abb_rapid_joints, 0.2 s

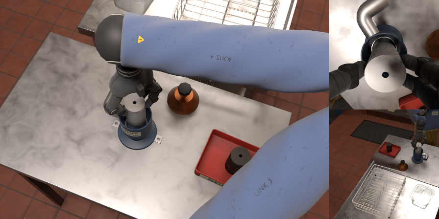R joints -19 130 31 133 -67 31 -129, 528 -364 1051, -1 0 -100, 28 -96 0, 46, tips 0 -35 176, 15 33 178, -15 34 178. Torso joints 575. Camera 87 -288 1918, 42 -15 -90, -31 -95 2
MoveAbsJ [-18.9,130.1,31.3,133.2,-66.9,31.0,-129.1], vmax, fine, tool0;
g_MoveTo 45.5;
Set_thumb [0.0,-34.6,175.7];
Set_index [15.2,33.1,177.8];
Set_middle [-15.2,33.7,177.7];
Set_torso [574.8];

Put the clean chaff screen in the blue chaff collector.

MoveAbsJ [-19.2,130.0,31.2,133.6,-66.5,30.1,-128.7], vmax, fine, tool0;
g_MoveTo 31.0;
Set_thumb [0.0,-6.8,166.1];
Set_index [15.2,10.3,171.5];
Set_middle [-15.2,11.3,171.3];
